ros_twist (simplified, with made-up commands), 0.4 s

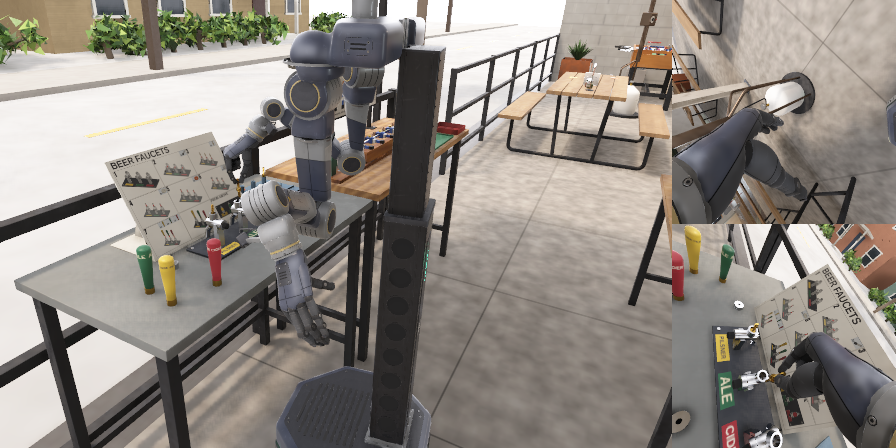R 420 -63 176, 0 2 -100, 79 62 1, 0, tips 15 40 124, 16 57 125, 7 45 63, -10 43 56, -22 42 51. L -28 462 138, -58 -43 -69, 5 -87 49, 96, tips 15 12 123, 21 -106 124, 4 -106 125, -13 -107 122, -28 -104 102. Base. Camera -269 1202 682, 26 -87 -42, -96 -30 3

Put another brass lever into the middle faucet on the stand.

right_twist: {linear: {x: 0.000, y: 0.025, z: -0.030}, angular: {x: 0.04, y: 0.01, z: 0.00}}
right_gripper: {position: 0.001}
right_thumb: {thumb_x: 0.000, thumb_y: 0.000, thumb_z: 0.000}
right_index: {index_x: 0.000, index_y: 0.000, index_z: 0.000}
right_middle: {middle_x: 0.000, middle_y: 0.000, middle_z: 0.000}
right_ring: {ring_x: 0.000, ring_y: 0.000, ring_z: 0.000}
right_little: {little_x: 0.000, little_y: 0.000, little_z: 0.000}
left_twist: {linear: {x: 0.000, y: 0.000, z: 0.000}, angular: {x: 0.00, y: 0.00, z: 0.00}}
left_gripper: {position: 0.096}
left_thumb: {thumb_x: 0.000, thumb_y: 0.000, thumb_z: 0.000}
left_index: {index_x: 0.000, index_y: 0.000, index_z: 0.000}
left_middle: {middle_x: 0.000, middle_y: 0.000, middle_z: 0.000}
left_ring: {ring_x: 0.000, ring_y: 0.000, ring_z: 0.000}
left_little: {little_x: 0.000, little_y: 0.000, little_z: 0.000}
cmd_vel: {linear: {x: 0.000, y: 0.000}, angular: {z: 0.000}}
